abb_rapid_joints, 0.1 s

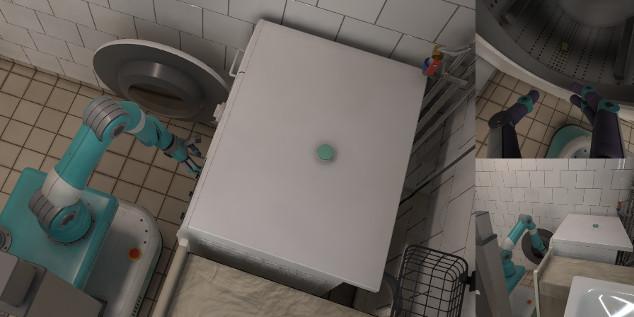R joints 26 41 123 85 -36 54, 376 -279 470, 11 -61 -79, -88 -42 21, 40, tips 0 -28 122, 10 26 123, -10 27 123. Torso joints 176. Camera -184 -498 2067, 36 6 -93, 31 -95 6
MoveAbsJ [25.8,40.7,123.1,85.0,-36.1,53.5], vmax, fine, tool0;
g_MoveTo 40.3;
Set_thumb [0.0,-28.0,122.1];
Set_index [9.7,26.4,123.2];
Set_middle [-9.7,27.0,123.3];
Set_torso [176.2];

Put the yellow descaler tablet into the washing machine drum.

MoveAbsJ [21.9,34.9,129.2,87.3,-36.0,54.4], vmax, fine, tool0;
g_MoveTo 40.4;
Set_thumb [0.0,-28.1,122.2];
Set_index [9.7,26.5,123.1];
Set_middle [-9.7,26.8,123.5];
